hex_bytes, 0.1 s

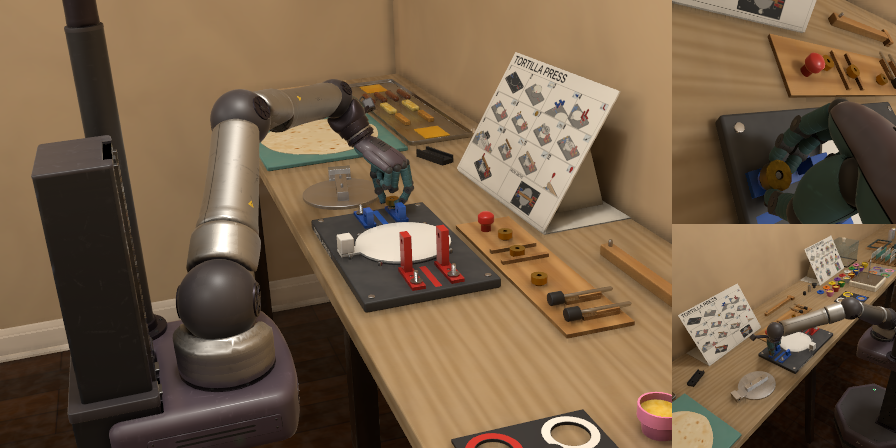R 72 632 1626, 0 100 0, 88 0 -48, 20, tips 13 29 124, 24 64 125, 6 63 125, -9 40 59, -21 40 53. Base. Camera 682, -3 39 92, 100 7 0

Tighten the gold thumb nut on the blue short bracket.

80080080080A8015F8BF37FB7DC7F480381A7FD80081C7F4800800800800800800800800800
